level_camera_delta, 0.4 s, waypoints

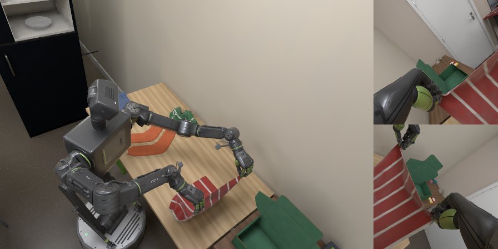R 198 1092 531, 22 93 -30, 93 -29 -22, 0, tips 16 49 123, 23 55 127, 4 49 124, -13 47 121, -28 49 110. L 441 1090 717, 22 93 -30, -44 37 82, 0, tips 16 -36 123, 21 -47 124, 4 -44 124, -12 -47 122, -27 -49 110. Base. Camera 2217, 10 72 69, 99 -14 0

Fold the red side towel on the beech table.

R523534469497500498500t504533480i495473487m501491495r500500500l500500500 L523534469498499498500t501487495i499509496m501503498r500500500l500500500 B500500500
